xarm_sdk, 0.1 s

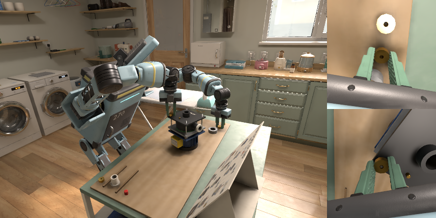R 456 -17 200, 0 0 -100, 88 47 0, 23. L 634 276 28, 0 1 -100, 97 -25 -1, 25. Base. Camera 931 -845 633, -49 78 -39, 86 52 -5
right.set_servo_cartesian([455.8, -17.5, 200.0, 180.0, 0.1, 118.0])
right.set_gripper_position(180)
left.set_servo_cartesian([634.4, 275.5, 27.9, -179.7, -0.5, 75.5])
left.set_gripper_position(192)
base.move(0.0, 0.0, 0.0)

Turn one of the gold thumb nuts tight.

right.set_servo_cartesian([455.3, -18.9, 200.2, 180.1, 0.5, 117.0])
right.set_gripper_position(87)
left.set_servo_cartesian([634.6, 275.0, 28.3, -179.8, -0.5, 75.4])
left.set_gripper_position(81)
base.move(0.0, -0.2, 0.0)
